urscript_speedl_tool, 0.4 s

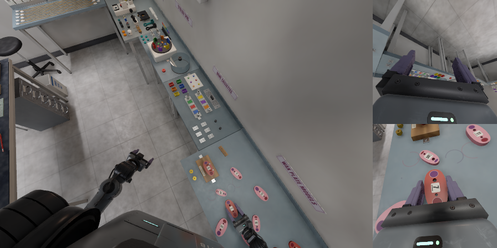R 287 959 -201, -37 61 70, 89 0 46, 55. L -255 800 103, 9 90 43, -86 -15 48, 94. Base. Camera 984, 0 93 36, 100 0 0

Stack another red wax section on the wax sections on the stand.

speedl(in_tool([0.194, -0.005, -0.048, 0.00, 0.00, 0.00]), a=5) # right
rq_move(133) # right
speedl(in_tool([0.000, 0.000, 0.000, 0.00, 0.00, 0.00]), a=5) # left
rq_move(0) # left
set_base([0.000, 0.000, 0.000])
